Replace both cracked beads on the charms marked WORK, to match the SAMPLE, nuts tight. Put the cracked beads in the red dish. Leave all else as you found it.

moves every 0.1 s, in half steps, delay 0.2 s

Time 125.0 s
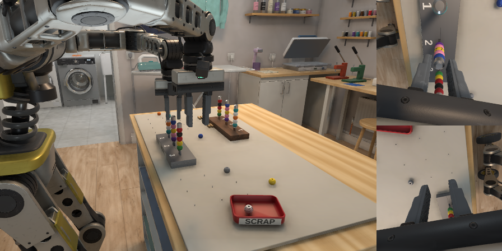C520 R505552396500600500405500470030e471486333 L487567453500600500600500497025e449506514

L502500500500620500500
L500500500500620500500
L500500500500622500500
L500500500500622500500
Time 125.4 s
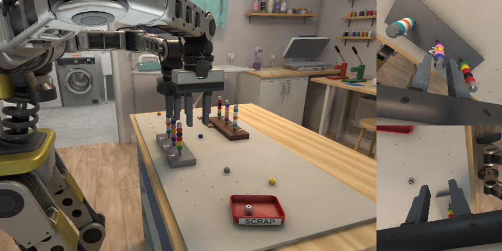C520 R505552396500600500405500470030e471486333 L487567453500600500561500421025e449506514

L500500500500620500500
L500500500500620500500
L500500500500612500475
L500500500500572500500
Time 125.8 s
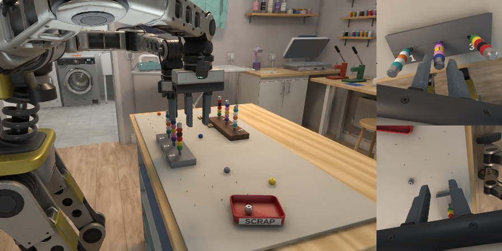C520 R505552396500600500405500470030e471486333 L487567453500600500476500403025e449506514

L500500500500528500500
hold
hold
hold
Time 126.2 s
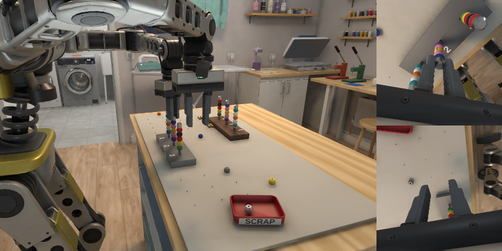C520 R505552396500600500405500470030e471486333 L487567453500600500429500429015e449506514

L500500500500450500500e502492500
L500500500500400500500
L500500500500380500500
L500500500500380500500
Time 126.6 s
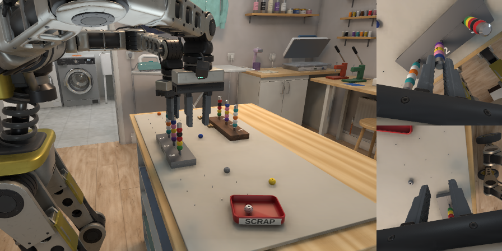C520 R505552396500600500405500470030e471486333 L488567453500600500449500414015e449506514

L500500500500380500500
L500500500500380500500
L500500500500378500500
L500500500500378500500
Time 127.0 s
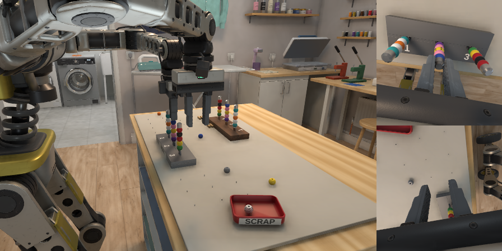C520 R505552396500600500405500470030e471486333 L487567453500600500534500406015e449505514

L500500500500380500500
L500502500500380500500
L500502500500380500500
L500502500502378500500
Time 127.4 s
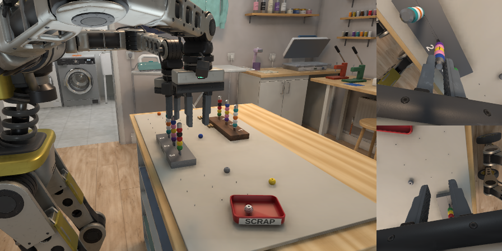C520 R505552396500600500405500470030e471486333 L487566453499600500594501467015e449506514

L500502500502378500500
L500502500502380500500
L500502500500380500500e500494502
L500502502500380500500
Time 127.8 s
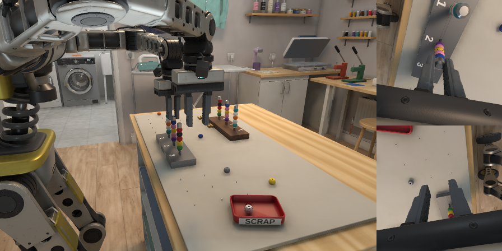C520 R505552396500600500405500470030e471486333 L487566453499600500585500553015e449506514

L500502502502378500500
L500502500502378500500
L500502500502380500500
L500502502502380500500
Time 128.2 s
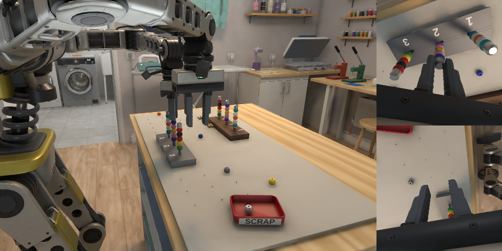C520 R505552396500600500405500470030e471486333 L487566453500600500512500599015e449505514

L500502502502380500500
L500502500500378500500
L500502500500378500500
L500502500500380500500
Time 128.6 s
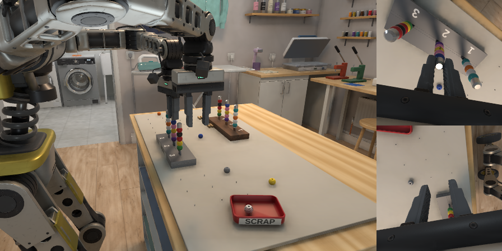C520 R505552396500600500405500470030e471486333 L487566453500600500430500572015e449505514

L500502500500380502500
L500502500500388502511
L500502500500428500500
hold
